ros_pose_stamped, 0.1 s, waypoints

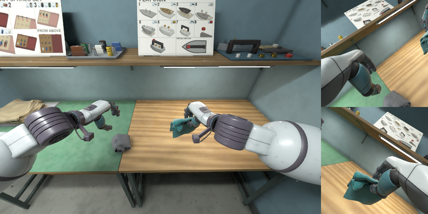R 655 -141 997, 46 10 -88, 86 19 47, 9, tips 24 46 152, 30 75 155, 5 74 155. L 646 229 1006, 41 -12 -90, -87 25 -43, 50, tips 21 -23 153, 29 -93 155, 6 -93 155. Base. Head 0 37. Camera 224 0 1402, 80 0 -60, 0 -100 0
right_pose: {position: {x: 0.6552, y: -0.1412, z: 0.9971}, orientation: {x: 0.610, y: 0.756, z: 0.187, w: 0.151}}
right_gripper: {position: 0.0085}
right_thumb: {thumb_x: 0.0236, thumb_y: 0.0457, thumb_z: 0.1521}
right_index: {index_x: 0.0303, index_y: 0.0752, index_z: 0.1549}
right_middle: {middle_x: 0.0053, middle_y: 0.0740, middle_z: 0.1546}
left_pose: {position: {x: 0.6461, y: 0.2295, z: 1.0055}, orientation: {x: -0.586, y: 0.781, z: -0.175, w: 0.130}}
left_gripper: {position: 0.0496}
left_thumb: {thumb_x: 0.0214, thumb_y: -0.0228, thumb_z: 0.1530}
left_index: {index_x: 0.0295, index_y: -0.0928, index_z: 0.1549}
left_middle: {middle_x: 0.0057, middle_y: -0.0929, middle_z: 0.1546}
base: {forward: 0.0000, left: 0.0000, turn_left: 0.000}
head: {pan: 0.000, tilt: 0.648}

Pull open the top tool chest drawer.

right_pose: {position: {x: 0.6546, y: -0.1405, z: 0.9971}, orientation: {x: 0.611, y: 0.753, z: 0.189, w: 0.153}}
right_gripper: {position: 0.0002}
right_thumb: {thumb_x: 0.0245, thumb_y: 0.0670, thumb_z: 0.1436}
right_index: {index_x: 0.0295, index_y: 0.0566, index_z: 0.1479}
right_middle: {middle_x: 0.0059, middle_y: 0.0647, middle_z: 0.1505}
left_pose: {position: {x: 0.6459, y: 0.2290, z: 1.0049}, orientation: {x: -0.587, y: 0.780, z: -0.173, w: 0.130}}
left_gripper: {position: 0.0493}
left_thumb: {thumb_x: 0.0215, thumb_y: -0.0232, thumb_z: 0.1531}
left_index: {index_x: 0.0295, index_y: -0.0929, index_z: 0.1549}
left_middle: {middle_x: 0.0057, middle_y: -0.0928, middle_z: 0.1546}
base: {forward: 0.0000, left: -0.0001, turn_left: 0.000}
head: {pan: -0.009, tilt: 0.646}
